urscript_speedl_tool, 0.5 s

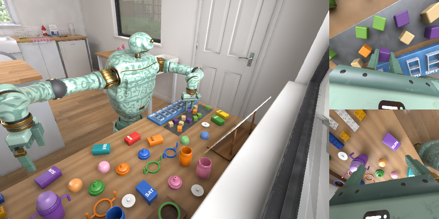R -424 429 389, 1 100 0, -35 0 94, 110. L 188 554 945, 0 100 0, -98 0 -19, 27. Base. Camera 1411, 2 51 86, 100 -4 0

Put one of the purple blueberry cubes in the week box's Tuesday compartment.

speedl(in_tool([0.000, 0.000, 0.000, 0.00, 0.00, 0.00]), a=5) # right
rq_move(0) # right
speedl(in_tool([-0.181, -0.026, -0.046, 0.01, 0.00, -0.67]), a=5) # left
rq_move(206) # left
set_base([0.000, 0.000, 0.000])
